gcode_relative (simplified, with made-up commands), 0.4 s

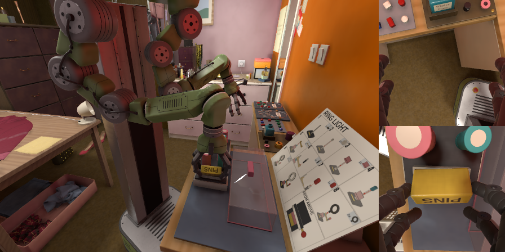R 387 -43 86, -1 0 -100, 87 49 0, 69, tips 18 -42 147, 18 42 146, -18 37 146, -18 -36 146. L 265 411 151, 40 12 -91, 21 -98 -4, 126, tips 18 74 147, 18 -74 147, -18 -74 147, -18 74 147. Base. Camera 641 -443 495, -58 68 -45, 77 64 -3

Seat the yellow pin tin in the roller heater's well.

T1 G91 G1 X0.1 Y0.0 Z-1.7 A0.0 B0.0 C0.0 S65.7
T1 M100 (thumb) 0.0 -4.5 0.2
T1 M100 (index) 0.0 4.9 0.1
T1 M100 (middle) 0.0 -0.3 0.0
T1 M100 (ring) 0.0 0.9 0.0
